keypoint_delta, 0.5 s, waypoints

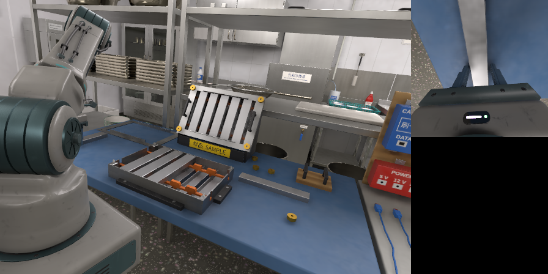R -501 384 901, 0 100 1, 89 1 -46, 50. Base. Camera 1221, 3 32 95, 99 -11 0

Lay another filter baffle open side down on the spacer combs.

R501502499534499484463499521 B500500500
